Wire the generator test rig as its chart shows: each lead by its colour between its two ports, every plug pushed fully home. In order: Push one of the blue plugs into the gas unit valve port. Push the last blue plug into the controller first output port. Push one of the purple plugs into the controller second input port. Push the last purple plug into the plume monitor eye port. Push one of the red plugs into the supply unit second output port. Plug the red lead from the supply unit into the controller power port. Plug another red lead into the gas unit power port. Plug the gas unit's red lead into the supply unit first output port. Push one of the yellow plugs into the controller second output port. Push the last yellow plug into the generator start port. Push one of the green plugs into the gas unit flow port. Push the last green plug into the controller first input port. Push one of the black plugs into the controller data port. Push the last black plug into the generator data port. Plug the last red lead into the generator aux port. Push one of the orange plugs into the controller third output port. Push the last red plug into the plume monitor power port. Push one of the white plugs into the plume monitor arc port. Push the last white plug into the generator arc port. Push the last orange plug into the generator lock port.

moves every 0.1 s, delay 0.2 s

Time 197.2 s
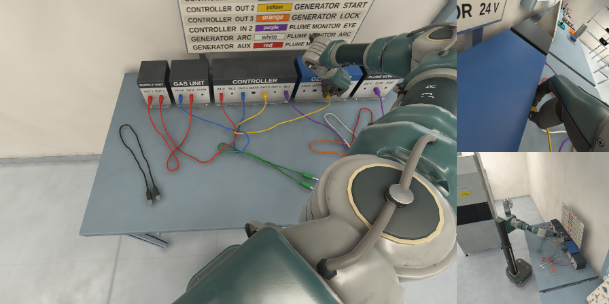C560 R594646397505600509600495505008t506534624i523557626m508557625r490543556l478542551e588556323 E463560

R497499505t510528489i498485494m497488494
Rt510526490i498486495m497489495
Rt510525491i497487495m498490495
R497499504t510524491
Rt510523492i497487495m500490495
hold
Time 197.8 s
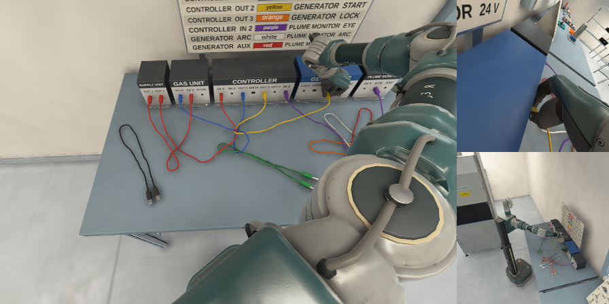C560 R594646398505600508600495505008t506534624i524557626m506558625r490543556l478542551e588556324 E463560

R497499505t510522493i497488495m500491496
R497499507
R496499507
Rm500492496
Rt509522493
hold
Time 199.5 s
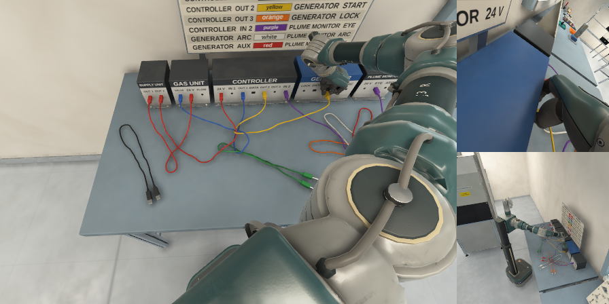C560 R593647400504599509600495505006t508535624i523554625m507559625r490543556l478542551e586557325 E463560

R498499499
hold
R500499499500500500500
hold
Rt501519493m498488495
hold
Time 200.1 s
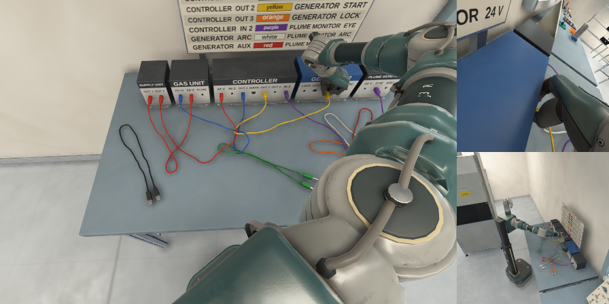C560 R593646399504599509600495505006t509536624i524554625m508559626r490543556l478542551e587557324 E463560

R500499499500500500500
hold
R500499498
Rt501519493i499495498m499488493
Rt501518494m499488494
Rt500509497i499498499m500494497
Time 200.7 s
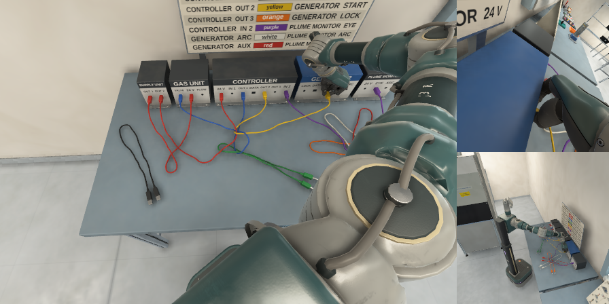C560 R594646399504599510600496504005t508536624i524553625m507559626r490543556l478542551e587557324 E463560

Rt501500500i500501500m500500501
Rt500499500m500501500
Rt500499500i500502500m500502500
Rt500498500i500503500m500502500
Rt500497500i500504500m500503500
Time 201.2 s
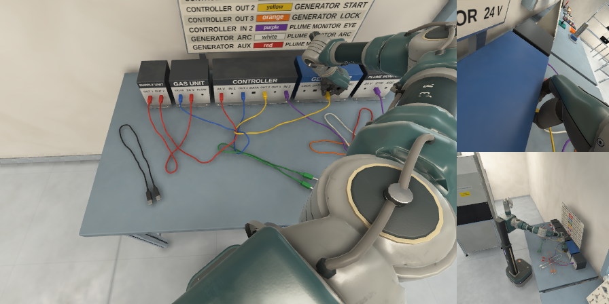C560 R593646399504599509600496504009t508534624i523554625m507561626r490543556l478542551e588557324 E463560

Rt503493500i501512501m500506500r500499502l501498502
Rt505495500i501514501m500504499r500498506l501498506
Rt506497500i501513501r500498504
R499499499i500508500r500497504l500499503
R499499498r500498503l500500502
R498499496500499500500t501500500i500502500r500499503l500500502
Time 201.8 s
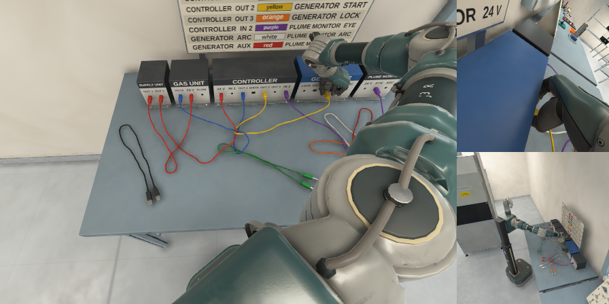C560 R594646399504599509600495504024t512528624i524568625m507566625r490541560l479539556e588557324 E463560

R499499492i500499500r500500502l500500502
R500499489501499499500i500495500r500500502l500500502
R500500486502500499500r500500502
R500500485502500500500
R501500488i500498500r500501501
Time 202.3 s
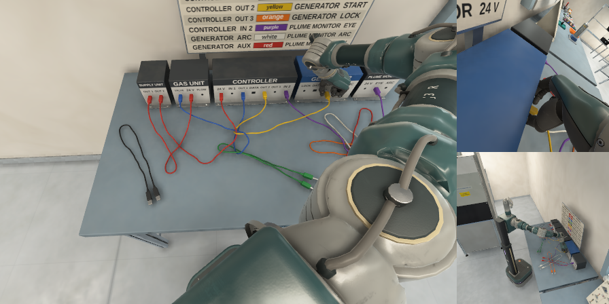C560 R593646396505599510600495505025t514528624i524570625m507566625r490539564l479539559e589556322 E463560

R501500492501500500500
R500499495
R499499497
hold
hold
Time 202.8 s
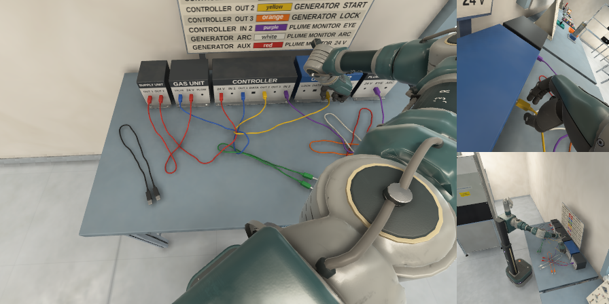C560 R594647392505599512600494505023t514528624i524566625m507566625r490540566l479539559e593556319 E463560

hold
R500499500
R500499501
R499499502
R499499502
hold
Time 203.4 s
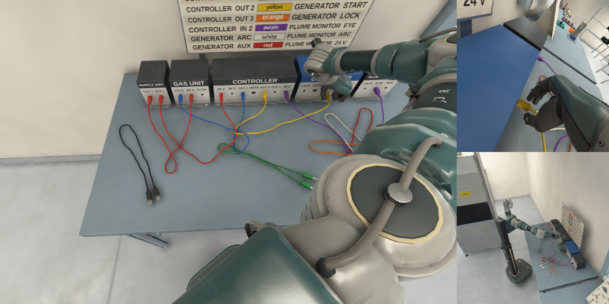C560 R594647392505599512600494505023t514528624i524566625m507566625r490540566l479539559e593556319 E463560

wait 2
Rt501504500i500496500m499495500
hold
Rm500495500
Rt500503500i500496500m500495500
Rt500503500m500495500
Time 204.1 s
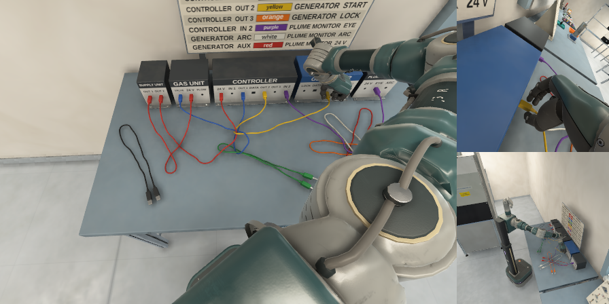C560 R594647393505599512600495505018t515530624i524563625m506563625r490540566l479539559e592556320 E463560

Rt500503500i500496500m500495500
Rt500499500i500501500m500495500
Rt499500500i499500500m500499500
Rt501508498i499497499m500497498r500500499l500500499
Rt501515496i499493498m500495497r500500497l501500497
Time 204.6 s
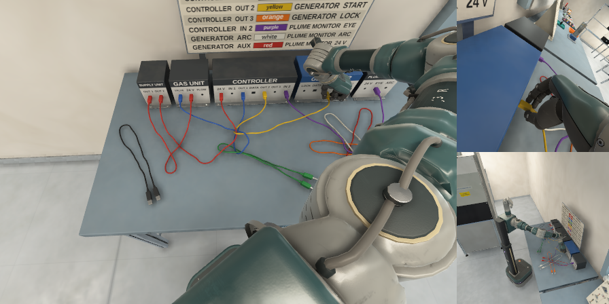C560 R594647393505599512600494505011t515532624i524560625m506556626r490540566l479539559e592556320 E463560

Rt501510497i500496499m500497498
Rt501510497i499495499m500496498r500500497
Rt501511496i499494498m499495497r500500497l501500498
Rt501512496i499493497l500500498
Rt501514496i499492498m499494498r500500497l500500498
R499499501i499492498m500494498r500500497l500500498
R498499504l500501498
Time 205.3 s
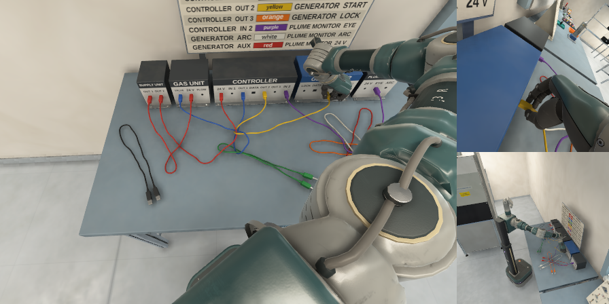C560 R594647393505599512600495505008t515534624i524559625m506555624r491540561l479539555e592556320 E463560

R497499505t502516495m500493497r500501498l500501498
Rt502518494i498491497m500492496l500501498
Rt502520493m500491496r499501498
Rr499501499l500501499
Rt502519493l500501499
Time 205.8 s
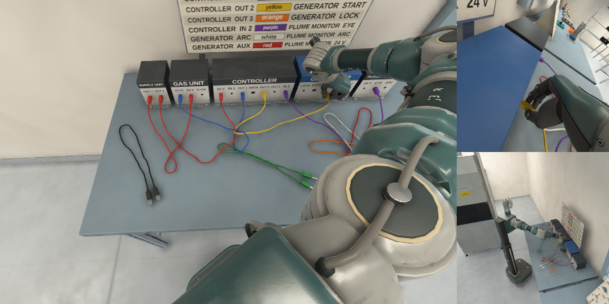C560 R594647394505599511600494505007t515535624i524558626m506555625r491541558l479540552e591556321 E463560

R497499505t502520492i498489496m499490495r500502499
R496499507
R496499508
hold
hold
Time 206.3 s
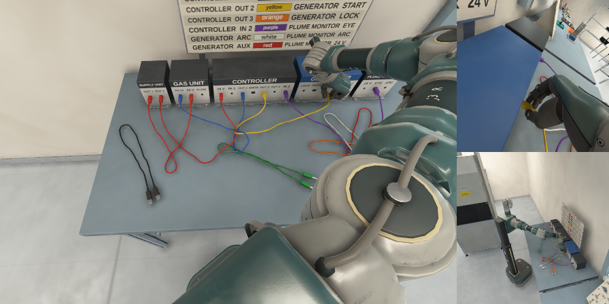C560 R594647395505599511600494505007t514535624i523559626m506555625r490543556l478542551e590556322 E463560

hold
hold
R495500508
R494500510
hold
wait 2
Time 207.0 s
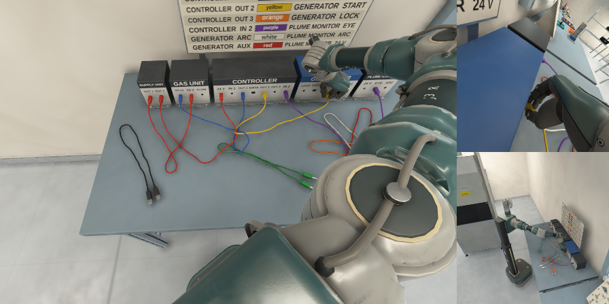C560 R593647396505599511600494504007t514535624i523559626m506555625r490543556l478542551e589556323 E463560

R495499507
R495499509
hold
hold
R495499507
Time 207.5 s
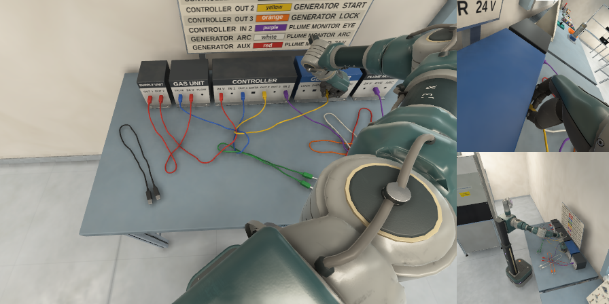C560 R593647397505599511600494504007t514535624i523559626m506555625r490543556l478542551e589557324 E463560

R495499508
hold
hold
R496499503
R497499498
R497500497
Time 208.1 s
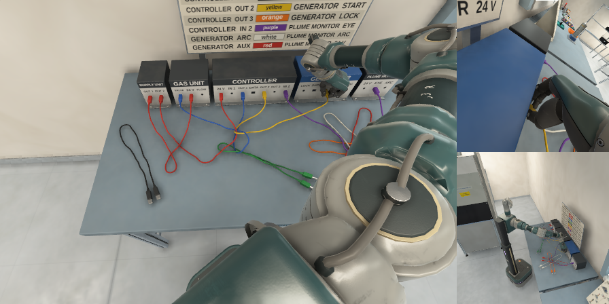C560 R593647397505599511600494504007t514535624i523559626m506555625r490543556l478542551e588557324 E463560

hold
hold
R497499499t502517494i499490496m499492496l500500501
R497498499t501507497i500497498m500499498r500499502l501499503
R498495497t500497500i500504499m500508500r500498507l501498507
R498490493t500493501i500506500m501510501r500498509l500498505
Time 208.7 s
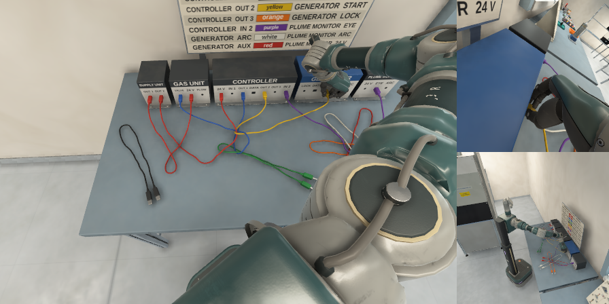C560 R593647396505599512600494505007t515535624i523559626m506555625r490543556l478542551e590556322 E463560

R498481486500501500500t500491501i500505500m500510501l500499503
R498475479500504500500t500494501m500505500r500500504l500500502
R494479473500511500500m500501500
R489486469500518500500
R484493465500525500500l500500501
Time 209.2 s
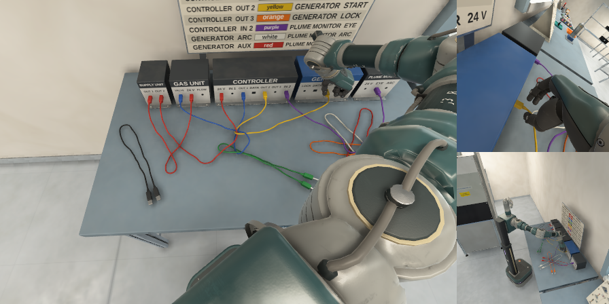C560 R593640391505599512600494503023t515528624i524566625m506567625r490540565l478539557e595555316 E463560

R481497461500530500500
R479500459499533500500t500501500i500499500
R478501458499534501500
R478500458500535501500l501500501
R478500458500535500500
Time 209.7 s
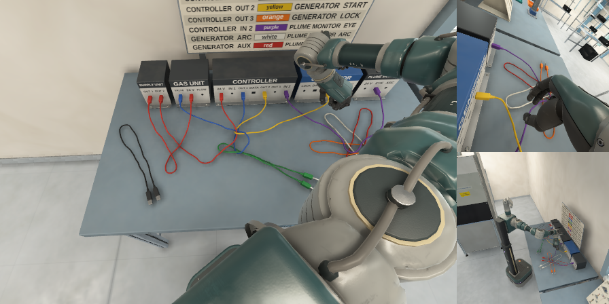C560 R584636372510599509590494457024t515527625i524566625m506566626r490541566l478539559e596554316 E463560

R479500458499534500500
R479501458499534501500
R478501458499535501500
R479500458499535501500
R479500458500535501500
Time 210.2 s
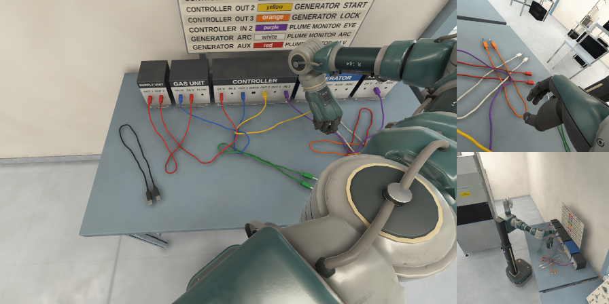C560 R573636350514599502548495412023t515528625i524565625m506566626r490541566l479539560e597554314 E463560

R479501458500534501500
R480506461499532501500
R482513465499529500500
R487522473500523500500
R491527481500516501500
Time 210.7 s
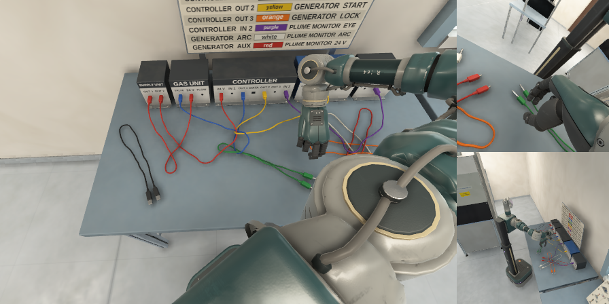C560 R562637329512599494488495401022t515528625i524565625m506566626r490541566l479539560e603552306 E463560

R495524490500509501500
R498516496
R499507498
hold
Re502509496
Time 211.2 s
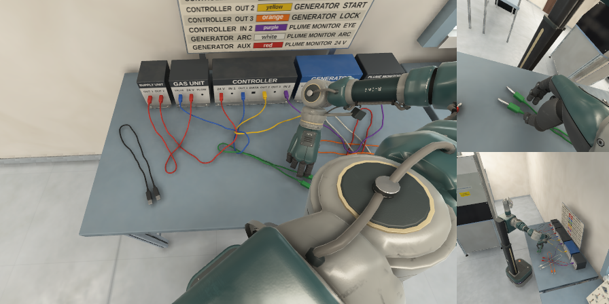C560 R558648321510599491464495407022t515528625i524565625m506566626r490541566l479539560e603552305 E463560

R500500499
hold
hold
R499500500
hold
Re502509497
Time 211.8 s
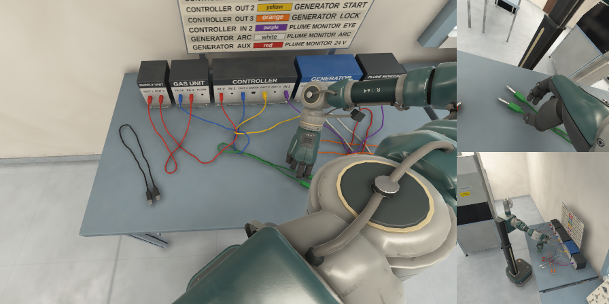C560 R558649320510599491464495407022t515528625i524565625m506566626r490541566l479539560e603552306 E463560

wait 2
R503500498
R506501497500501500500
R508505497499502500500
R508509497
R505513497500501500500
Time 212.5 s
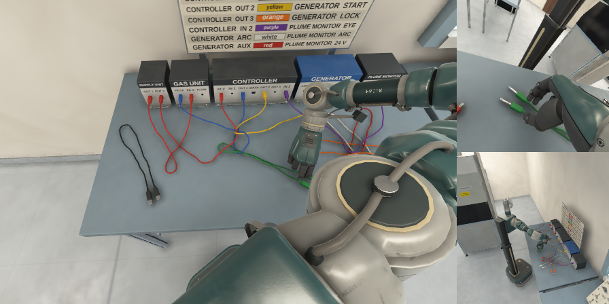C560 R560649320510599491463495407022t515528625i524565625m506566626r490541566l479539560e604552305 E463560

R502515498
R500513499
R499509499
R499505499
R500502499
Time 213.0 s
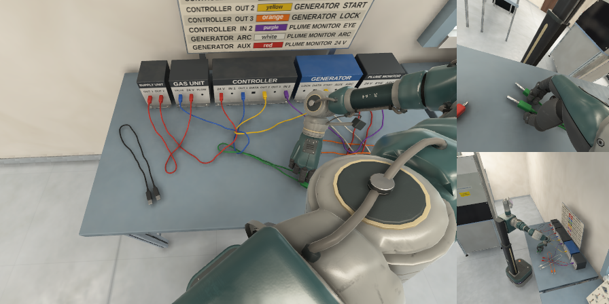C560 R562656319510599490462494408022t515528625i524565625m506566626r490541566l479539560e602553308 E463560

Ri500501500
hold
Rt500499500m500501500
hold
Rt500503500i500498500m500497500
Rt500505500i500495500m500495500
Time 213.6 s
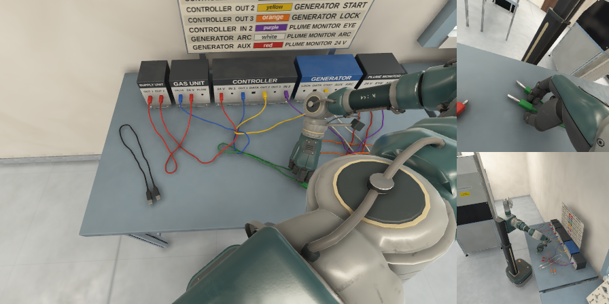C560 R562657320510599490461495408022t515528624i524566625m506566625r490541566l479539560e601553309 E463560

hold
Rt500505500i500495500m500495500
Rt500505500i500495500m500495500
Rt500505500i500495500m500495500
Rt500501500i499500500m500495500
Rt500505498i499498499m500499499
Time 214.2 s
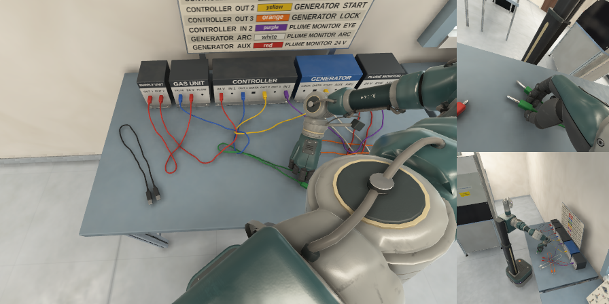C560 R562657320510599490461495408011t515533625i524560626m506559625r490541566l479539560e601553308 E463560

Rt501512496i499495498m500497498r500500498l500500498
Rt502518494i499491497m499494497r500500497
R499499499t502519494i499490497m499492497l500500497
R499492499i498491497m499492496r500500497
R499481499r500500497l501501498
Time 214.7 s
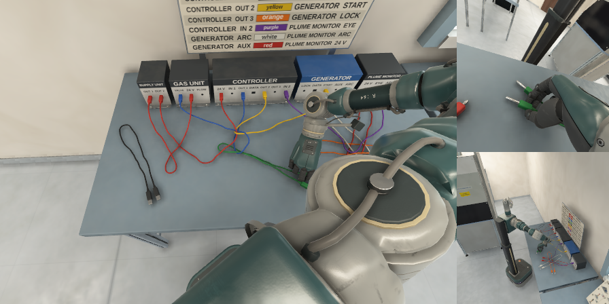C560 R562657320510599490461495408008t515535624i524559625m506557625r490541564l479539558e601553309 E463560

R497463500500498500500i498490497m500492496r500500497l501501498
R493449502500495500500
R483448508500489500500r500500497l500500498
R473456514500482500500
R461472521500475499500t502519493r500501497l500500498
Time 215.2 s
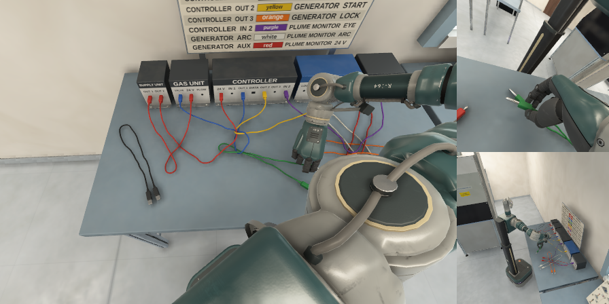C560 R559640321510599491467495406007t515535624i524558626m507556625r490540561l479540555e605550302 E463560

R453486526500470499500
R449495529499467499500l500501498
R449498528500466500500r499501498e446512553
R449499527500466500500
R450498527501466500500
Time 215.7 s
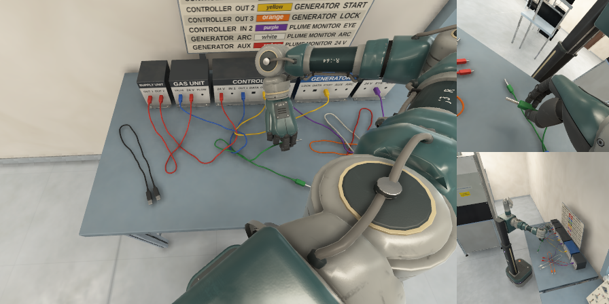C560 R538630334513599496518494402007t515535624i524558626m507557625r490541557l479541552e592555320 E463560

R451500525501466500500
R451500526501466500500e440495527
R450499527500466500500e436484523
R450498527501466500500e437478517
R451499526501466500500
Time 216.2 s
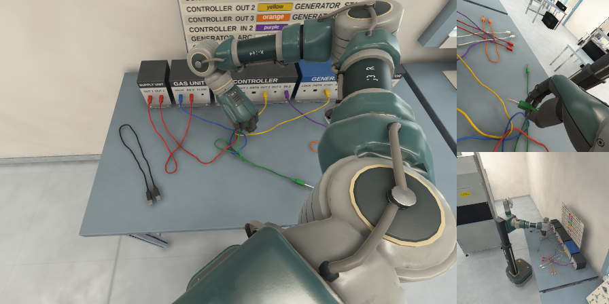C560 R511630349512599505573494432007t515535624i524558626m507557625r490542556l478541551e560558340 E463560

R453500527501467500500
R456505525500469500500
R460512522501472500500
R469522517501478501500e464499498
R479528511501485501500e471501497
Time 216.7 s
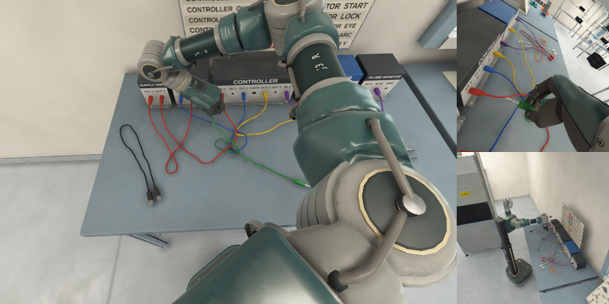C560 R486631364508599510599494486007t515535624i524558626m507557625r490542556l478541551e530552345 E463560

R490523505501492501500
R498515500
R501507499
hold
R499500498500500500500
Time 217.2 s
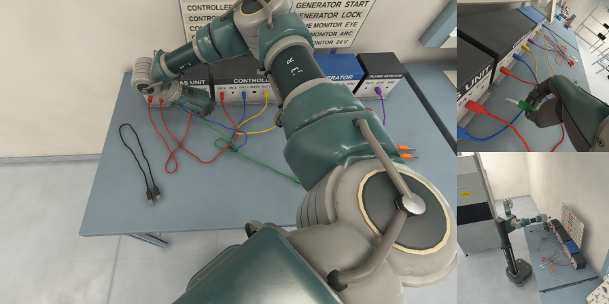C560 R478641369505599512600495505007t514535624i524558626m507557625r490542556l478541551e518553344 E463560

hold
R500499499
R500499503501502500500
R499499508501504500500
R498499516501507500500
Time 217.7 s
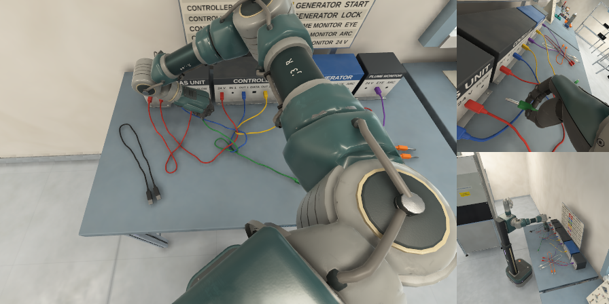C560 R478642369505599512600495505007t514535624i524558626m507557625r490542556l478541551e518554344 E463560

R498500522502508501500
R498503521502506500500
R499506517501503500500
R499509509501501500500
R500509503
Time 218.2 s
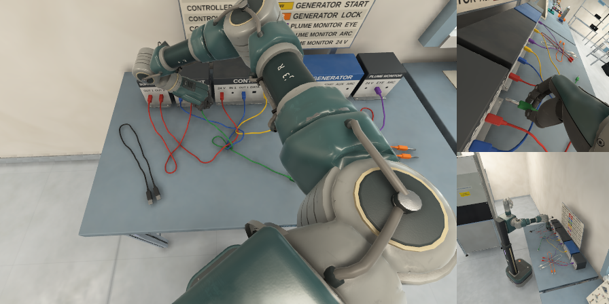C560 R477643379506599514600495494007t514535624i524558626m507557625r490542556l478541551e514557343 E463560

R500506500
R500503501
R500501503
R500499504
R500499504
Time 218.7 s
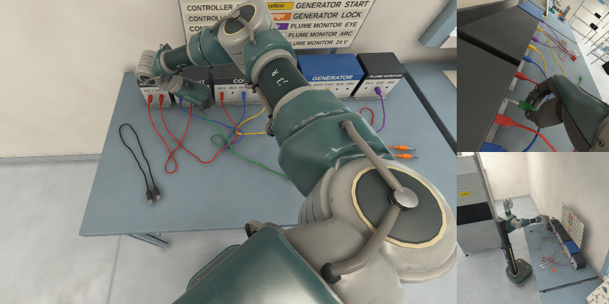C560 R477646382506599514600495493007t514535624i524558626m507557625r490542556l478541551e511560343 E463560

R499499502
hold
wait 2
R500499499
hold
R500498498
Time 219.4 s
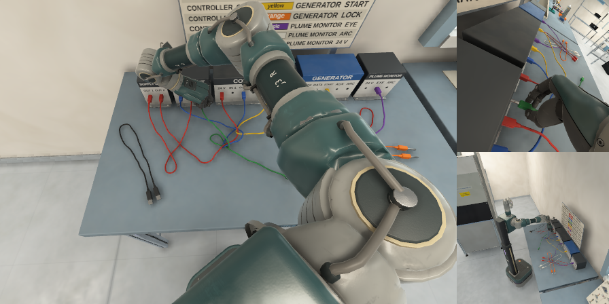C560 R477646384506599514600495493007t515535624i524558626m507557625r490542556l478541551e510560342 E463560

hold
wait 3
R500499503
R500499508t502521493i498489496m499490496r500501500
R499499510
R499499510t503521492
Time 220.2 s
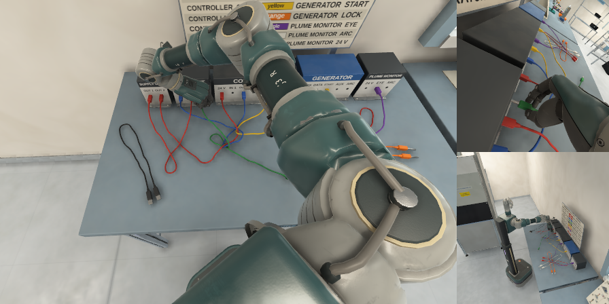C560 R477646384506599514600495493007t515535624i524558626m507557625r490542556l478541551e510560342 E463560

R500499512t503522492i497488496
R500499512
R499498515
R499499514
R500498510
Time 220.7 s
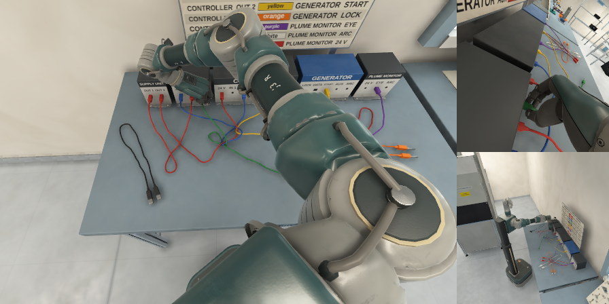C560 R477646390506599513600495493007t514536625i524558626m506557626r490543556l478541551e507563342 E463560

R500498507
R500499502
R500499497
R500499496
hold
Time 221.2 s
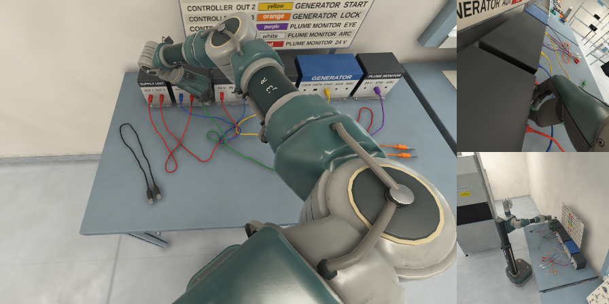C560 R476646391506599513600495493007t513536624i524559626m506557626r490543556l478541551e506564342 E463560

hold
R499498498m499489495
R499497498t502515495i498492497m499494497r500500502l500500501
R500494495t501502498i499501498m500502498r500498506l501497503
R500489492500501500500t501493499i500507499m500508499r500498505l500499504
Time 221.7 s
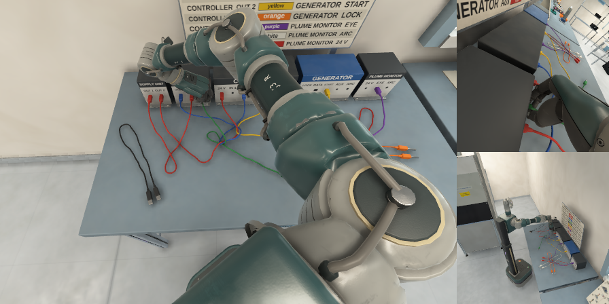C560 R477646390506599514600495493007t514536625i524559626m506557626r490543556l478541551e507562341 E463560

R502481485500502500500t501492500i500507499m500509500r500498507l500499504
R506475480500504500500t500491501m500507501l500500503
R513478475500510500500t500496500r500500504
R520485471499517500500t500499500l500500502
R528493467499525500500
